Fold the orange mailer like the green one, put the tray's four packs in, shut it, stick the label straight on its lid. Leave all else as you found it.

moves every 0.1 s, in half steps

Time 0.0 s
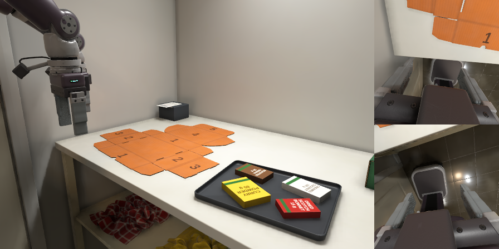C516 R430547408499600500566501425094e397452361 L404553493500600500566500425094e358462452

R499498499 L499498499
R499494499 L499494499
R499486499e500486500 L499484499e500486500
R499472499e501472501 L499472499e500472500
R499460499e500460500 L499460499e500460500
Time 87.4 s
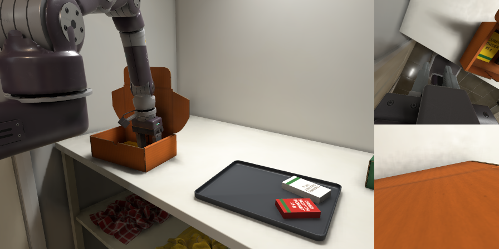C516 R467588471505600507584500446057e458469436 L397548493500600500593500463031e381433455

R499496498500500500507
hold
hold
R501498497500500500505
R500496496
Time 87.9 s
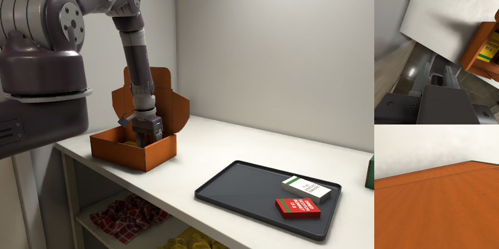C516 R467588471505600507584500446068e458469436 L397548493500600500593500463031e381433455

R498490496
R498474495
R497454493
R494428487
R494406481
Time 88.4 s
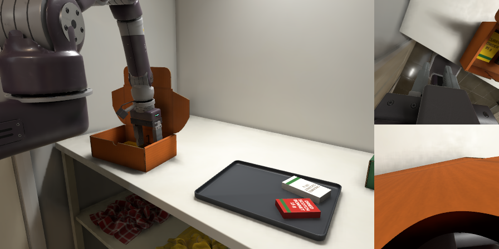C516 R466578470505600508584500446069e457460433 L397548493500600500593500463031e381433455

R515406465496500502500
R541418446492500506500
R570448431488500508500
R588470423488500508503
R597482418488500508500
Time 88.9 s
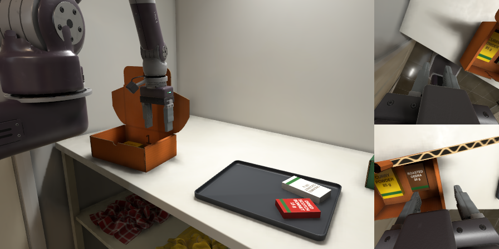C516 R479561456500600502584501446072e466444421 L397548493500600500593500463031e381433456

R599484419487504506503
R608486429487522501500
R612492442491540495500
R609498459496556491500
R604502472498566486500
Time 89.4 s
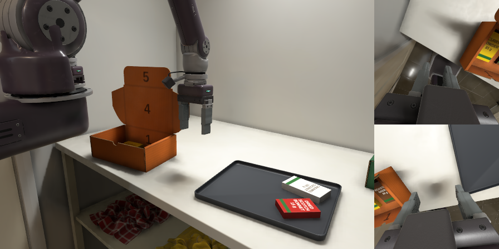C516 R507558440499600495567497426075e483444411 L397548493500600500593500463031e381433455

R600506478499570483500
R599506477499572483500
R597504471501572482500
R599504466501572482500
R598508460501572482500
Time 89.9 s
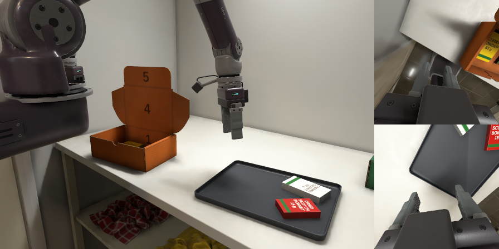C516 R530560434507599492514491401075e494450407 L397548493500600500593500463031e381433455

R598512455501572482500
R595516448501570482500
R595520443501570482500
R593526438501570482500
R589532435501570482500
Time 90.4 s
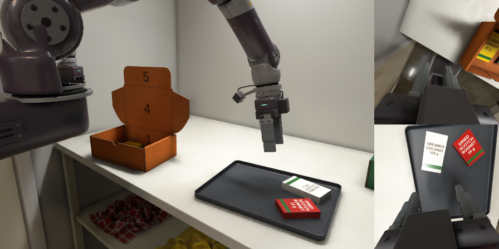C516 R558565420514598484445495417075e507462401 L397548493500600500593500463031e381433455

R575540442500556485500
R556546455499540489500
R531542472501522493500
R513532485
R502516495
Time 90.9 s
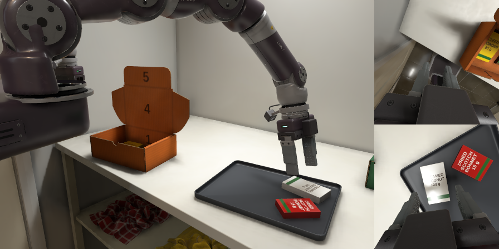C516 R571575410515597480421499438075e514477397 L397548493500600500593500463031e381433455

hold
R497498499
hold
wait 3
R496498502
hold
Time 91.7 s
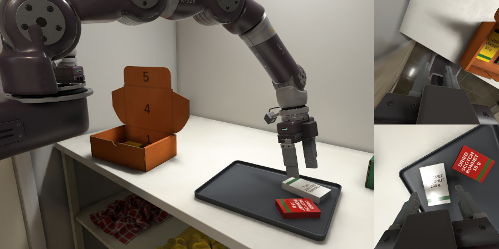C516 R571577410516597480421500438075e514477397 L397548493500600500593500463031e381433455

hold
hold
R499508498499498498500
R503520497
R506534493500496500500
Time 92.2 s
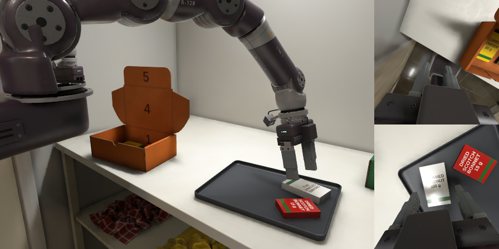C516 R571579410516597480422500437075e514479397 L397548493500600500593500463031e381433455

R507542492
R505538491
R503524492499500498500
R500510496
R497502499499500498497
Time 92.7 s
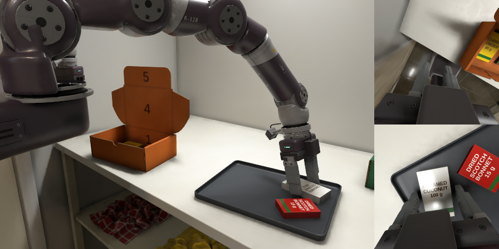C516 R573587408517596480423500436075e515487396 L397548493500600500593500463031e381433455

hold
R498496501500500500497
hold
R497498499500500500497
hold
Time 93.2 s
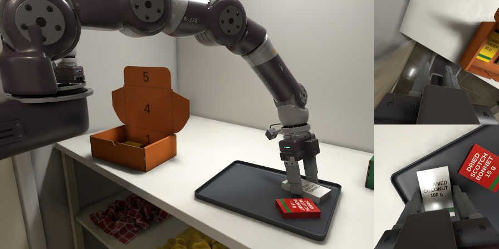C516 R573587408517596479423500437066e515488397 L397548493500600500593500463031e381433455

R497496499500500500497
hold
R497498499500500500497
hold
R497498499500500500497
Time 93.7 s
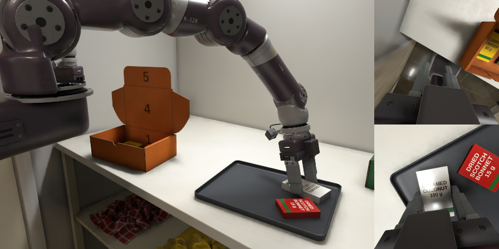C516 R573588408517596479423500437060e515488397 L397548493500600500593500463031e381433455

hold
R499496498500500500497
hold
hold
hold
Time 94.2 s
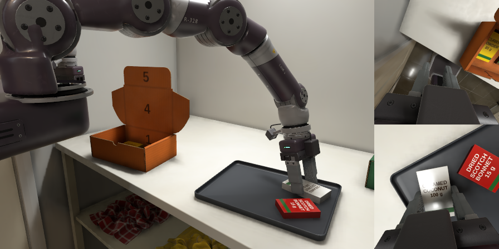C516 R573588408516596479423499436057e515488397 L397548493500600500593500463031e381433455

R498484501502500499497
R496468502
R491446504500496500500
R481428511501488502500
R456426533501468506500
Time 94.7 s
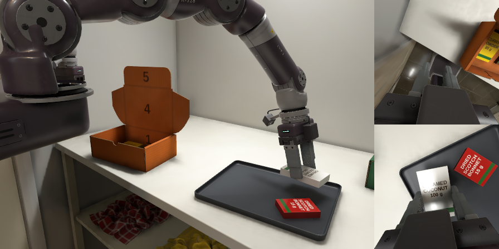C516 R571576410517597482427500431057e514477397 L397548493500600500593500463031e381433455

R428436555499448512500
R409444566498436514500
R405452566499434516500
R401462563499430516500
R398470555499430516500
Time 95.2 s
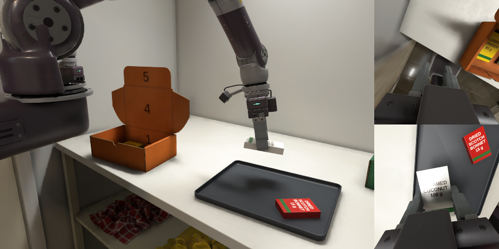C516 R547564427514598490479493402057e502457403 L397548493500600500593500463031e381433455

R397478549499432516500
R397484545498432519500
R397488538498430519500
R396490532499428516500
R397490525499430516500
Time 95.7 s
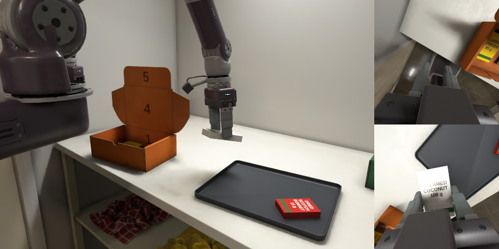C516 R520560437505600494543492410057e489448409 L397548493500600500593500463031e381433455

R395488520499430516500
R391490521500432515500
R386494526501438513500
R385498537505454506500
R387502552510470502500
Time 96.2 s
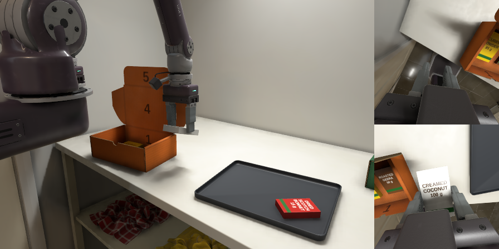C516 R491559445500600497582498443057e475442414 L397548493500600500593500463031e381433455

R390504561512484497500
R394506566515496493500
R395508568516500493500
R395508568518500492500
R395508568518500492500
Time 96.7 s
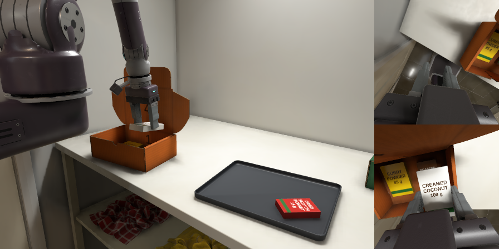C516 R463561463508599510584499447057e456443421 L397548493500600500593500463031e381433455

R394508571518500492500
R396510570516500493500
R406514565516500493500
R438534552513500494500
R474552538
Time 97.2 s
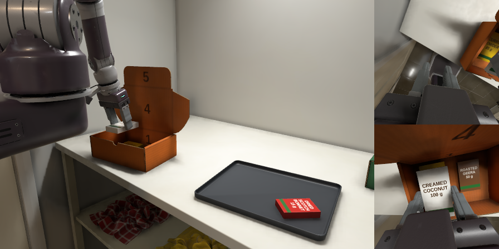C516 R442567479515597521584499446057e438452427 L396548493500600500593500463031e381433455

R496548526
R504532514503498501500
R504516505
hold
hold
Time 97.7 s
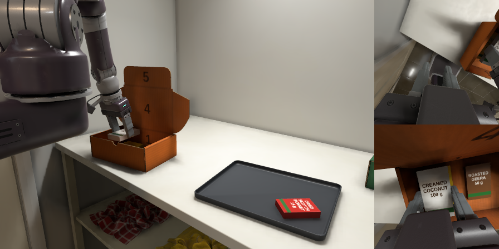C516 R442574482514596522585500447057e438460431 L397548493500600500593500463031e381433455

hold
hold
hold
R502498495
hold
hold
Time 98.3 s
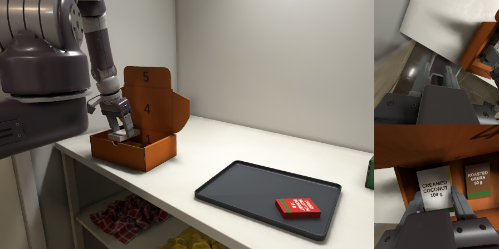C516 R442574482514596522585500447057e438460431 L397548493500600500593500463031e381433455

hold
R502506499
R502516499
R501526497
R502532499
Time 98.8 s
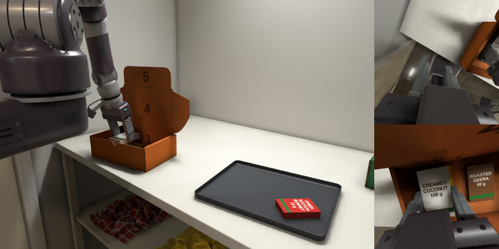C516 R442578482514597522585500447057e438463432 L397548493500600500593500463031e381433455

R501530497
R501522497
R501516497
R499510498
R501504497
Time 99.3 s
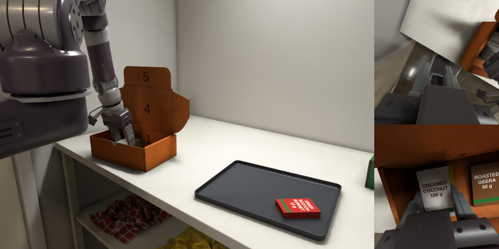C516 R443583482514596522585500447057e438468433 L397548493500600500593500463031e381433455

R501504497
hold
hold
R501504497501500502490
R501504497501500502490
R501502497500500500490
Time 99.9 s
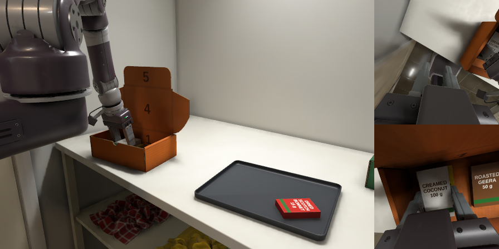C516 R443583482514596522585500447057e438468433 L397548493500600500593500463031e381433456

hold
R501500497
R501498497
hold
R501496497500500500510
R499496498500500500507
hold
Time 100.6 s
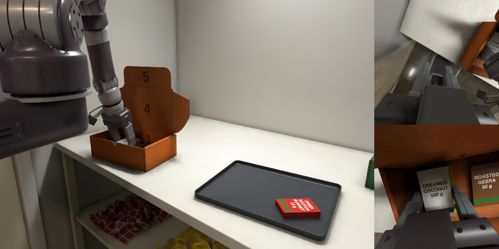C516 R442583482514596522585500447063e438468433 L397548493500600500593500463031e381433455

R500496496500500500504
R500490496
R498474492
R495454489
R494428483
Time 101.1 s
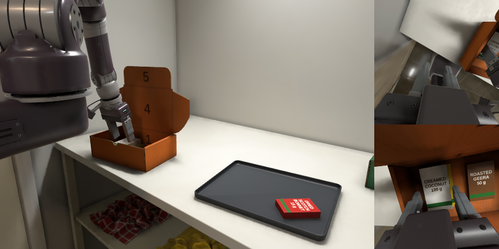C516 R442576481514596523585500447064e437463431 L397548493500600500593500463031e381433455

R501410473498500501500
R533424456492500506500
R571452439486500508500
R596474430483500510500
R603484427481500511500
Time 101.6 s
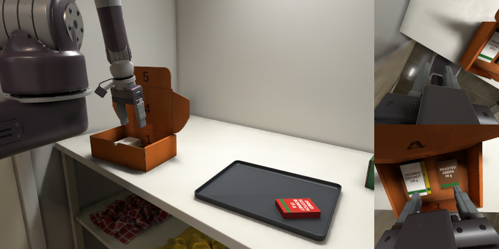C516 R457561467508599514585500447068e447446424 L397548493500600500593500463031e381433456

R605488426481502511503
R605488426481502511500
R605488426481500511500
R605490428483502510500
R609492430485510507500
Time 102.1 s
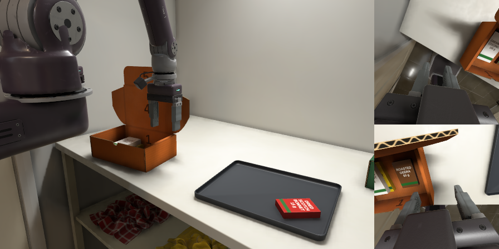C516 R485559449498600498584501445071e468442417 L397548493500600500593500463031e381433455

R609496435489518505500
R611500440494526501500
R614504441497534497500
R613504440500538496500
R610506437500540496500
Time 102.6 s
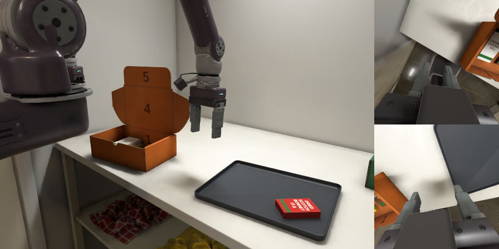C516 R514559433495600496565500424071e487445408 L397548493500600500593500463031e381433455

R606506429500542496500
R603506422502542495500
R594508417501540493500
R589512411501538493500
R584518404502538490500
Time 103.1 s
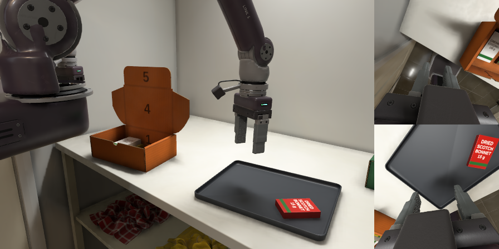C516 R540562413498600499534500406071e501449394 L397548493500600500593500463031e381433455

R578522401502538490500
R572526397503538488500
R566532399502534486500e542524443 Le500500500
R554540416501528488500
R539548440500520491500
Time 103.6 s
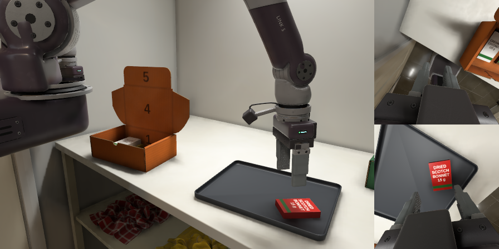C516 R557571389507600501505501400071e512456379 L397548493500600500593500463031e381433455

R521544469499512494500
R508532490
R501516497
hold
hold
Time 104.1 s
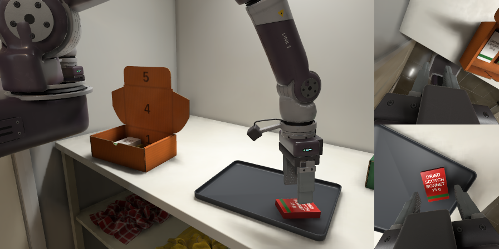C516 R559577386509600501501500400071e515463377 L397548493500600500593500463031e381433455

hold
hold
hold
R496496502
hold
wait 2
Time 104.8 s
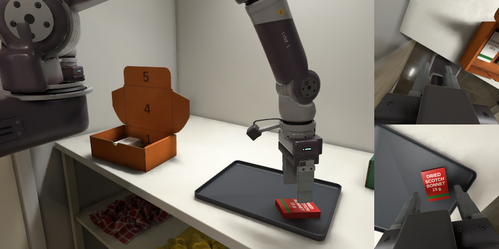C516 R559577387509600500501500400071e515462378 L397548493500600500593500463031e381433455

R498510501500498500500
R499522503500496500500
R502534504500496500500
R503542501500496500500
R502538499500498500500
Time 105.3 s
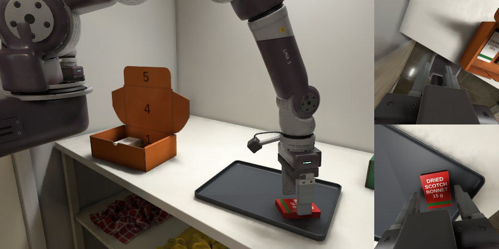C516 R559586387508600500504500400071e517469378 L397548493500600500593500463031e381433455

R502526499
R500510500
R497500499500500500497
R497496499
R497496499500500500497
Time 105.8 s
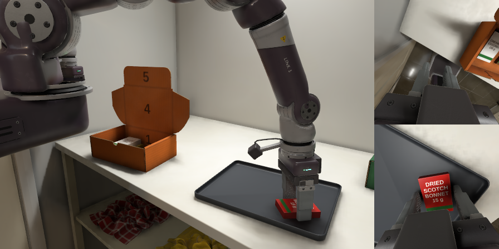C516 R560588387508600500504500400065e518472378 L397548493500600500593500463031e381433455

hold
R498498501500500500497
hold
R497498499499500498497
hold
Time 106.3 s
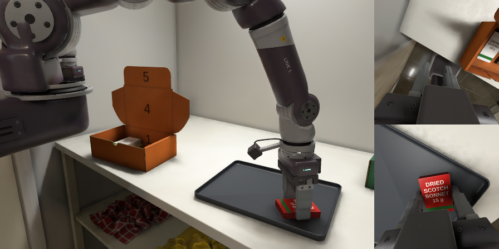C516 R560588387508600500504500400059e518472379 L397548493500600500593500463031e381433455

R497496499500500500497
hold
R499498498500500500497
hold
R498498501502500499497
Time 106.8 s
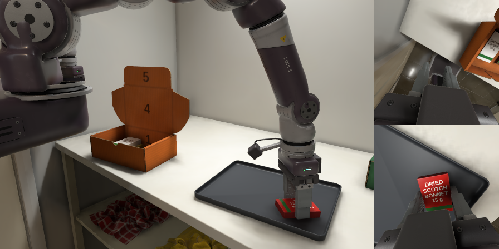C516 R560588387508600500504500400054e518472378 L397548493500600500593500463031e381433455

hold
R497498499500500500500
R497498499500500500497
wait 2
R499486498
R498468501
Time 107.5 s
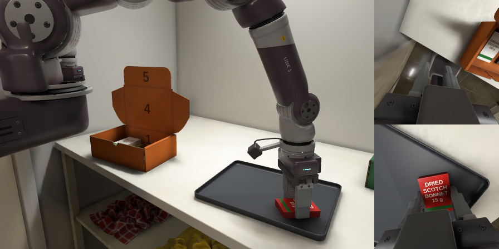C516 R560587387508600501504500400054e518471378 L397548493500600500593500463031e381433455

R494442507500498500500
R485424520498494501500
R463424550498484505500
R443438581496474511500
R432448597496468511500
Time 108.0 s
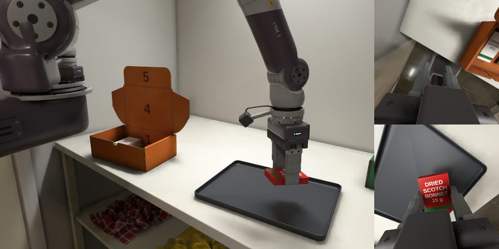C516 R553571397505600500515499401054e511457384 L397548493500600500593500463031e381433455

R427454599496464511500
R419462596496462511500
R413470593498462510500
R404476588499462507500
R397482582499462507500
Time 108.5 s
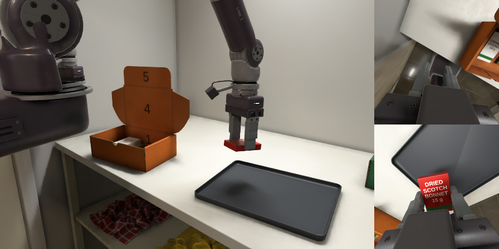C516 R531562422498600497547498412054e498449400 L397548493500600500593500463031e381433455

R394488575498460505500
R388490569498460505500
R383488562500458504500
R380490555500460504500
R380494555502466504500
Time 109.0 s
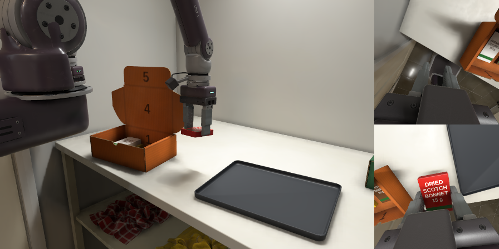C516 R502559440497600494576498435054e481444412 L397548493500600500593500463031e381433455

R382500558505472502500
R386508563510482498500
R390516568513492494500
R394520571515496493500
R402524569515498493500
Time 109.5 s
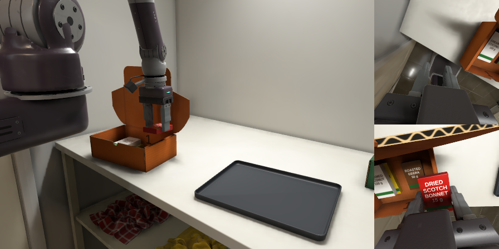C516 R473562457502600501584499446054e462445422 L397548493500600500593500463031e381433455

R433542559513500494500
R468558545
R493552527504500500500
R502536514
R503518503
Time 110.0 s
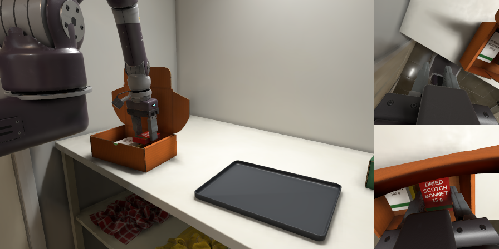C516 R464573468505600507584499446054e456456430 L397548493500600500593500463031e381433455

hold
hold
hold
hold
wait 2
R501500497
